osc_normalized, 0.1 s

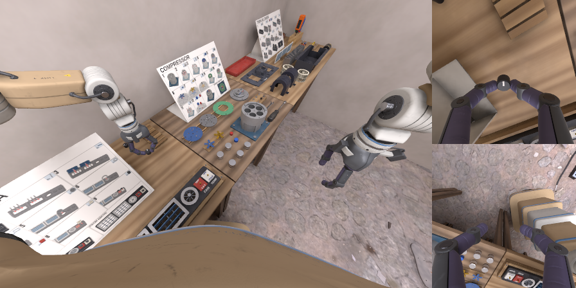R 297 -302 211, 0 0 -100, -98 21 0, 50, tips 0 -34 146, 0 33 146. L 402 325 87, -2 -2 -100, 48 -88 1, 16, tips 0 16 145, 0 -16 146. Base. Camera 91 6 607, 58 4 -81, 8 -100 0

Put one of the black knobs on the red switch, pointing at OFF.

[0.000, 0.000, 0.000, 0.000, 0.000, 0.000, 0.20, 0.000, 0.000, 0.000, 0.000, 0.000, 0.000, -0.065, -0.139, 0.002, -0.009, 0.019, 0.065, 0.98, 0.000, 0.000, 0.000, 0.000, 0.000, 0.000, 0.000, 0.000, 0.000]
